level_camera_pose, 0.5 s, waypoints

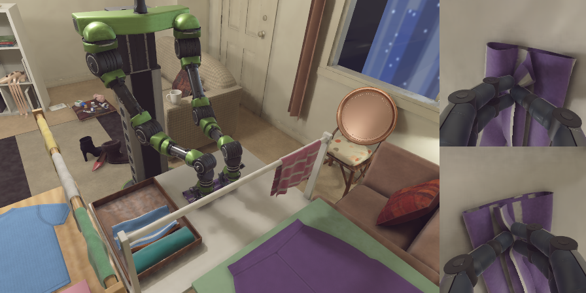R -55 971 910, -28 88 38, -47 -47 75, 0, tips 0 -8 147, 12 6 147, -12 7 148. L 65 971 1012, -28 88 37, 54 47 -70, 0, tips 0 7 146, 12 -7 148, -12 -4 147. Base. Camera 1004, 3 59 80, 100 -5 0
R486743477472588538453453575000t500500500i500500500m500500500 L516743503472588537554547430000t500500500i500500500m500500500 B500500500

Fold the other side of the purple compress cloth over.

R485743479t500512494i500491496m500491496 L514743506472588537554547430001t500490496i500509496m500507497
